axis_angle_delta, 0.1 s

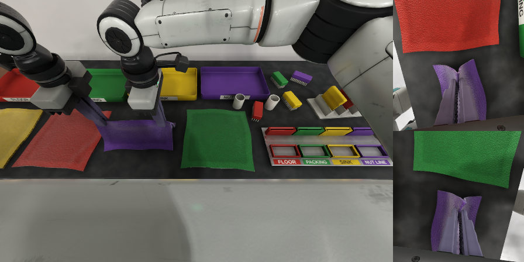R 383 113 101, 0 0 -100, -100 1 0, 5. L 384 303 103, 1 0 -100, 100 -1 1, 5. Base. Head 0 60. Camera 137 0 466, 50 0 -87, 0 -100 0

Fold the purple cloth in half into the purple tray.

right position: 0.2 -0.2 3.4; rotation: -0.83 0.48 -0.27 0.2; gripper: 0.0
left position: 0.1 -0.2 3.4; rotation: 0.50 0.82 0.28 0.3; gripper: 0.0
base: 0.0 0.0 0.0
